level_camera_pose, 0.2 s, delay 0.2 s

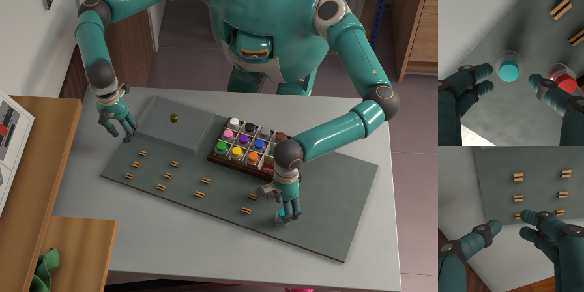R -319 1432 1155, 7 100 -3, 91 -8 -40, 21, tips 0 -20 145, 12 19 146, -12 18 146. L 126 1501 949, 0 100 0, -37 0 93, 42, tips 0 30 146, 12 -29 146, -12 -29 146. Base. Camera 1577, -2 79 61, 100 3 0
R420858539507600497591492460021t500500500i500500500m500500500 L531875487500600500463500593042t500500500i500500500m500500500 B500500500

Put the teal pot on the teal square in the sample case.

R420858539507600497591492460022t500499500m500501500 L531878487500600500463500593033t500495500i500504500m500504500
